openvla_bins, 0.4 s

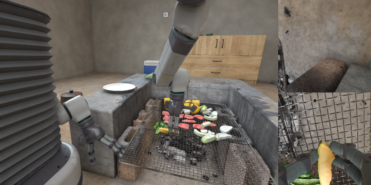R 156 167 700, 0 96 27, -40 25 -88, 16, tips 0 -16 145, 12 15 146, -12 18 147. L -127 261 632, 48 87 8, -82 42 39, 126, tips 0 75 146, 12 -74 146, -12 -74 146. Camera 593, 1 -96 -27

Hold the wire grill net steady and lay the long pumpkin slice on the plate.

121 61 119 128 128 128 2 128 128 128 128 128 128 128 128 128 128 128 128 128 128 128 239 128 128 128 128 129 128 128 128 128
